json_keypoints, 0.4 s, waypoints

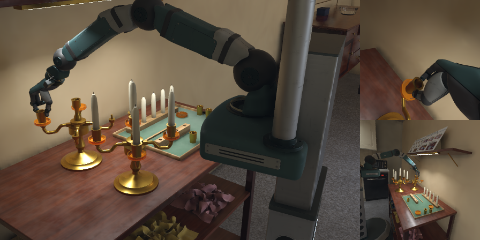R 802 30 967, 0 1 -100, 100 1 0, 10, tips 13 31 123, 15 67 125, 7 45 62. Base. Camera -178 981 1503, 38 -83 -40, -90 -43 2
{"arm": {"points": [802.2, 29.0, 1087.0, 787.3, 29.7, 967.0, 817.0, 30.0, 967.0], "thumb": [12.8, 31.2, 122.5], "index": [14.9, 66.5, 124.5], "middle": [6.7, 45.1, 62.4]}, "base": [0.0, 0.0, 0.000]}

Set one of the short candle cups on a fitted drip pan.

{"arm": {"points": [803.4, 31.5, 1090.1, 793.2, 31.1, 970.1, 813.5, 31.5, 970.1], "thumb": [19.7, 65.2, 107.5], "index": [22.9, 26.5, 105.5], "middle": [6.7, 45.1, 62.3]}, "base": [0.1, 0.0, 0.001]}
